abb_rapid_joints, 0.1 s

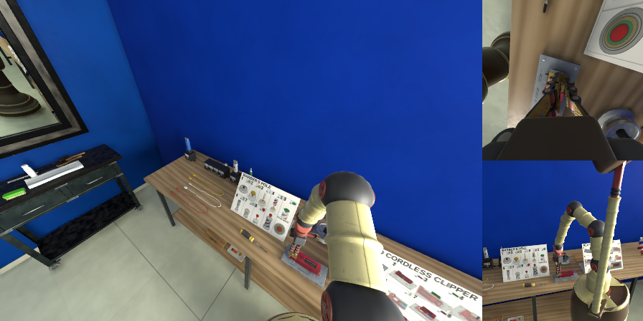R joints 24 17 46 96 0 22 -88, 464 -191 69, -1 0 -100, 90 -43 -1, 7. Torso joints 306. Base. Camera 64 175 1013, 80 -13 -59, -16 -99 0
MoveAbsJ [23.9,16.6,45.9,96.0,-0.1,21.7,-88.1], vmax, fine, tool0;
g_MoveTo 7.5;
Set_torso [305.8];
Set_base [0.0,0.0,0.0];

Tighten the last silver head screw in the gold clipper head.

MoveAbsJ [24.0,17.1,45.7,95.5,0.5,22.0,-59.9], vmax, fine, tool0;
g_MoveTo 0.0;
Set_base [0.1,0.1,0.0];
